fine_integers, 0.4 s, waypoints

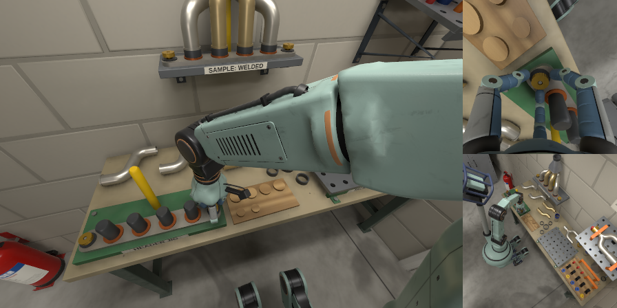R 348 183 807, 0 0 -100, -45 89 0, 39, tips 0 -27 146, 24 13 146, -24 14 147. Base. Head -14 45. Camera 103 190 1259, 69 -18 -70, -25 -97 0
34811,18288,80662,-7235,30567,5,3873,0,-2728,14616,2377,1350,14644,-2376,1380,14666,0,0,0,-2505,7792

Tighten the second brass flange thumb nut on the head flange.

34820,18275,80664,-8165,30332,6,3305,0,-2336,14619,1997,1160,14648,-1926,1108,14672,3,5,0,-2505,7787
